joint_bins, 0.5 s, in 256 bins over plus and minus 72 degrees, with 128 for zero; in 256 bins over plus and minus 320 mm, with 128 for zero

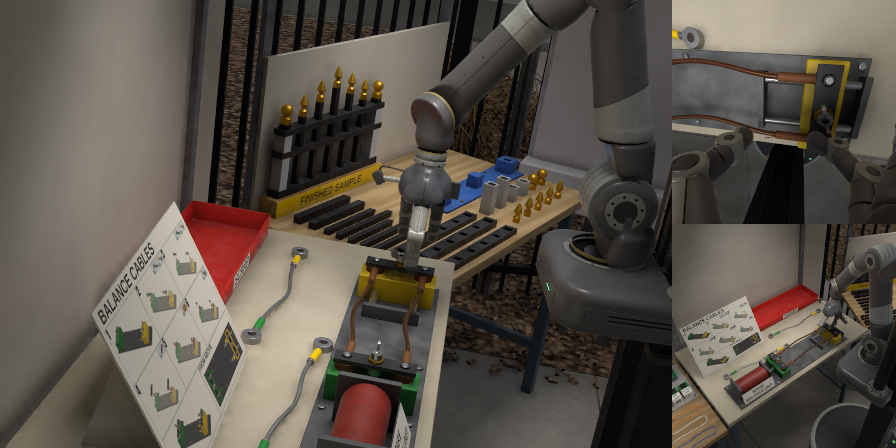R joints -1 8 -22 137 6 45 49, 394 -82 969, 2 14 -99, -10 -99 -14, 66, tips 0 -50 176, 30 125 157, 0 40 177, -30 123 158. Torso joints 776. Camera 549 1756 1751, 0 -93 -38, -99 -5 13

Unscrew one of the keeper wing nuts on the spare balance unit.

131 136 128 118 129 133 123 128 128 128 128 128 128 128 128 130 128 128 128 128 128
